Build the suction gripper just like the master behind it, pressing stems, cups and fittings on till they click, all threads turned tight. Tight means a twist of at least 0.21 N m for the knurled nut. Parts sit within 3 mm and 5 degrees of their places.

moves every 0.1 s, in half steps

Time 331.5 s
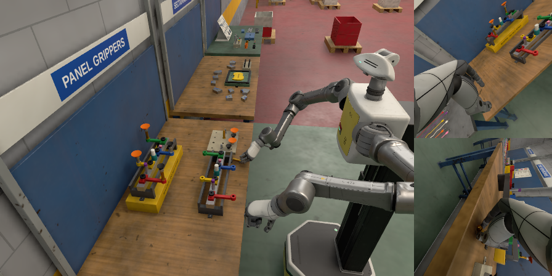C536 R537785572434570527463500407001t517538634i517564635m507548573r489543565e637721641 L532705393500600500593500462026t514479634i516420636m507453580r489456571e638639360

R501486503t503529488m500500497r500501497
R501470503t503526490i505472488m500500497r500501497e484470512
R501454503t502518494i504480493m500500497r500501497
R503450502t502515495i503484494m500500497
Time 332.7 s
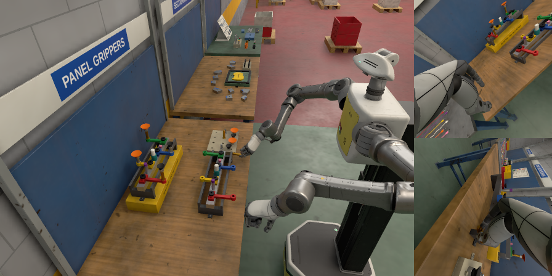C536 R537772572434570527463500407002t516537634i518563636m507549568r489547560e633711645 L532705393500600500593500462026t514479634i516420636m507453580r489456571e639638360

R500452496498500499500t505531486
R497430482495504488500
R489416466491508479500
R484414447487512470500t505530487
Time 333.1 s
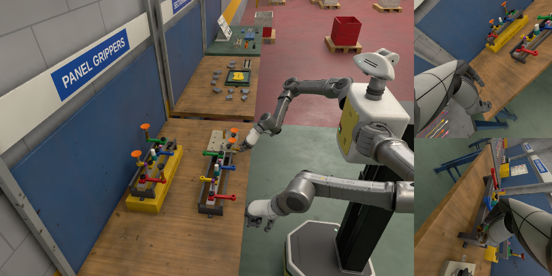C536 R536758567442578526459500409002t516538634i517563636m507549568r489547560e625699646 L532705393500600500593500462026t514479634i516420636m507453580r489456571e639638360

R481420433485514461500
R480430423481514457500
R479442421479516456500
R475452419475518455500e417432440
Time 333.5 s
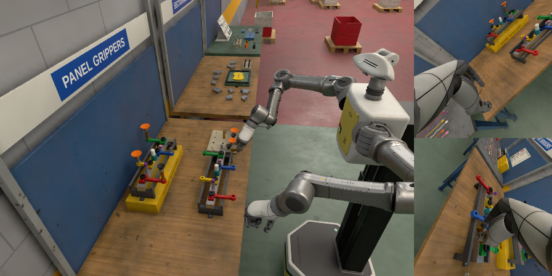C536 R532745551472594519450502414002t516537634i517563636m507549568r489547560e607682638 L531705393500600500593500462026t514479634i516420636m507453580r489456571e639639360

R475460416473518454500
R476468417472518456500
R476474417470518455500
R476480417468518456500
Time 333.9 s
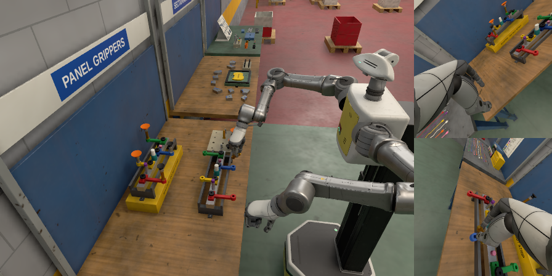C536 R527740532505600500440504420002t516537634i517563636m507549568r489547560e592673625 L532705393500600500593500462026t514479634i516420636m507453580r489456571e639639360

R476484417467518458500
R476490417467518460500
R477494415468518463500
R477498413467518465500
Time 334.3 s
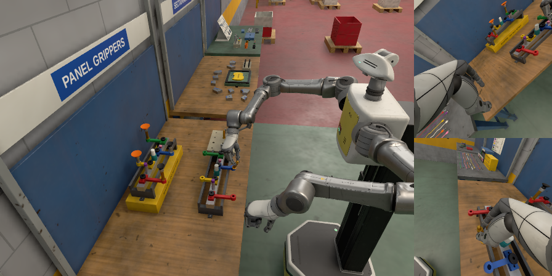C536 R523738513532591475431505428002t516537634i517563636m507549568r489547560e584678610 L532705393500600500593500462026t514479634i516420636m507453580r489456571e639639360

R476500410468516468500
R478504406470514471500e476548414
R480508407474514478500e478546411
R481510413480510486500e485536415
